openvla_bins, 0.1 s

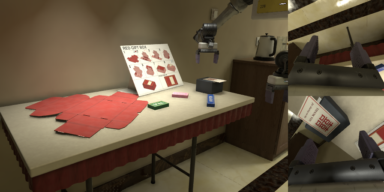R 360 -201 1327, -1 96 27, -100 1 -9, 94. L 580 16 996, -1 96 27, -99 3 -14, 74. Base. Camera 338, 1 -96 -27

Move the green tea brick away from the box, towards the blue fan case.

128 128 128 128 128 128 255 128 128 128 128 128 128 201 144 134 116
